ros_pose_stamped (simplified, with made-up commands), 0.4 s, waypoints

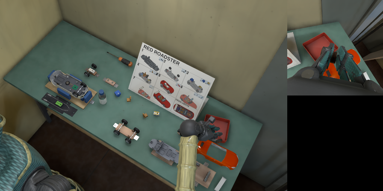R 689 -719 908, 51 -47 -72, -68 -73 -1, 17. Camera -39 -687 2355, 45 22 -87, 47 -88 1
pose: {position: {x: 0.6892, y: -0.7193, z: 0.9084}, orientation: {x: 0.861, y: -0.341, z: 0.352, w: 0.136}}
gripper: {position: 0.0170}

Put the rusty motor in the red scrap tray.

pose: {position: {x: 0.7510, y: -0.7134, z: 0.8739}, orientation: {x: 0.859, y: -0.346, z: 0.351, w: 0.136}}
gripper: {position: 0.0000}
